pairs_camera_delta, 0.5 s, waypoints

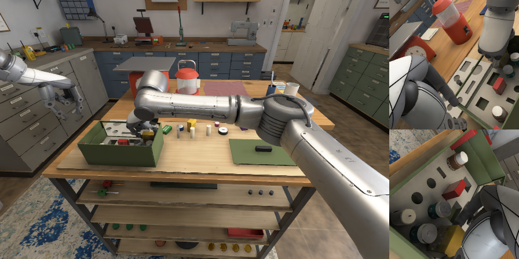R -180 22 632, 20 56 80, -98 12 16, 27, tips 14 20 134, 16 79 136, 7 49 68, -11 47 60. L -381 -51 503, 0 81 59, -51 51 -69, 10, tips 15 -32 134, 16 -70 136, 7 -47 80, -11 -44 71. Base. Head 3 36. Camera 1301, 0 -81 -59

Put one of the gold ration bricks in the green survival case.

R: position x=+1 y=+2 z=+2 rotation rx=-0.4 ry=+0.2 rz=+0.1 grip=+3 thumb thumb_x=+0 thumb_y=-2 thumb_z=+0 index index_x=+0 index_y=+2 index_z=-1 middle middle_x=+0 middle_y=-1 middle_z=+0 ring ring_x=+0 ring_y=+0 ring_z=+0 | L: position x=+0 y=+0 z=+1 grip=-1 thumb thumb_x=+0 thumb_y=+1 thumb_z=+0 index index_x=+0 index_y=+0 index_z=+0 middle middle_x=+0 middle_y=+0 middle_z=+0 ring ring_x=+0 ring_y=+0 ring_z=+0 | base forward=+0 left=+0 turn_left=+0.0
